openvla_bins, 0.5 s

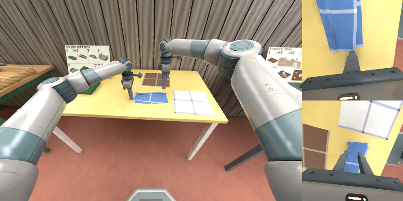R 90 -111 732, 0 75 66, -2 66 -75, 40. L -150 -19 765, 0 75 66, -2 66 -75, 0. Base. Head 0 41. Camera 507, 0 -75 -66

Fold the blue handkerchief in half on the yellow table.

128 128 128 128 128 128 80 131 136 119 128 128 128 0 128 128 128 128 128
